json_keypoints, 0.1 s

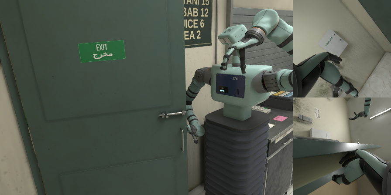R 305 -216 1047, 91 -40 -6, 26 47 84, 36, tips 13 15 105, 18 63 105, 4 63 105. L 491 278 1513, 27 0 -96, -95 19 -26, 81, tips 13 10 103, 18 -89 104, 3 -89 105. Camera 1117 656 1621, -54 -80 -27, -81 58 -8
{"right": {"points": [194.9, -168.2, 1054.1, 297.4, -229.2, 1023.5, 311.9, -203.1, 1070.5], "thumb": [12.8, 15.1, 104.6], "index": [17.9, 63.4, 105.1], "middle": [3.8, 63.3, 105.4]}, "left": {"points": [458.8, 278.5, 1628.6, 443.2, 288.1, 1499.8, 538.4, 268.7, 1526.2], "thumb": [12.7, 10.3, 103.3], "index": [17.8, -89.0, 104.3], "middle": [3.4, -89.5, 105.3]}}

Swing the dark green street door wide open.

{"right": {"points": [217.0, -130.7, 1061.9, 323.0, -182.3, 1026.2, 336.8, -156.7, 1074.0], "thumb": [13.0, 15.2, 104.6], "index": [18.0, 63.8, 105.1]}, "left": {"points": [458.8, 278.7, 1628.6, 443.3, 288.2, 1499.8, 538.4, 268.8, 1526.1]}}
